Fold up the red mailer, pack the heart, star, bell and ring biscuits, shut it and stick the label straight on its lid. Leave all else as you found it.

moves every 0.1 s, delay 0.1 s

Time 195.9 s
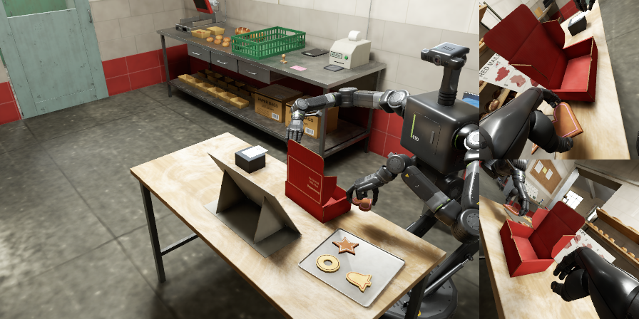C531 R561729660490591459478458412010t515534624i521559625m504559625r488560621l473562610e637697736 L613739568500600500595500468071t515495624i524407626m506409625r490458556l478458550e679720501

L473498549
L471498548501499500500
L469499547501496500500
L464499542500491501500
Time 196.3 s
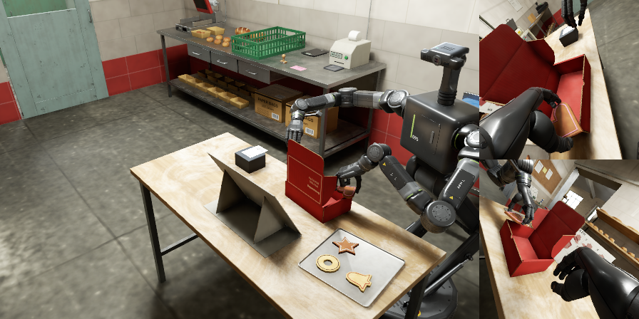C531 R561729660490591459478458412010t515534624i521559625m504559625r488560621l473562610e637697736 L601738588501600500593499463071t515495624i524407626m506409625r490458556l478458550e661722517

L459500538500487501500
L455500533501484501500
L454503530501483501500e475487547
L460513524500486501500e482489539
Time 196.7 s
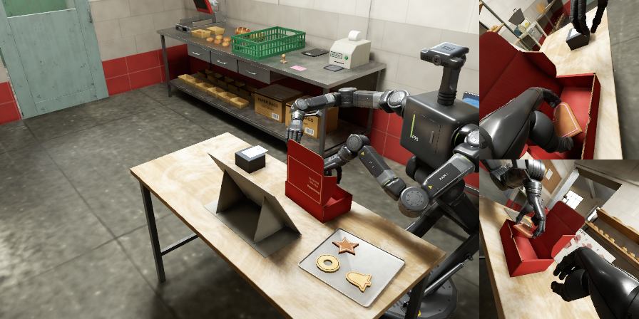C531 R561729660490591459478458412010t515534624i521559625m504559625r488560621l473562610e636697736 L585738605501600500598499478071t515495624i524407626m506409625r490458556l478458550e648719537

L468526519500489501500e488489527
L479541512e493490512
L488549507e496492503
L495545502e498495499
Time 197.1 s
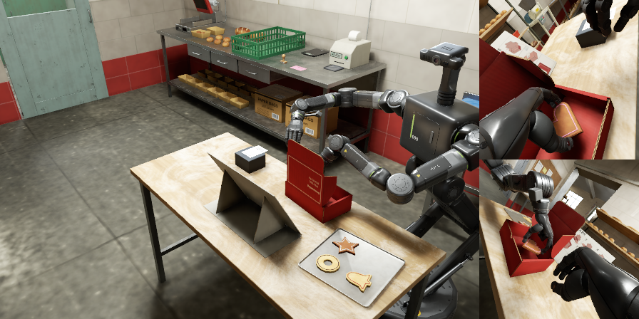C531 R561729660490590459478457412010t515534624i521559625m504559625r488560621l473562610e637697736 L571748614501600499600499493071t515495624i524407626m506409625r490458556l478458550e642714549

L498532499e499497499
L500516498501499501500e499498499
hold
hold
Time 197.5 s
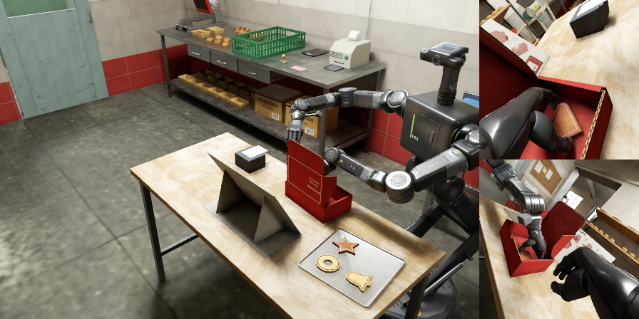C531 R561729660490591459478457412010t515534624i521559625m504559625r488560621l473562610e637697736 L569762615501600500600499494071t515495624i524407626m506409625r490458556l478458550e641713548

hold
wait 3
L502499498
hold
hold
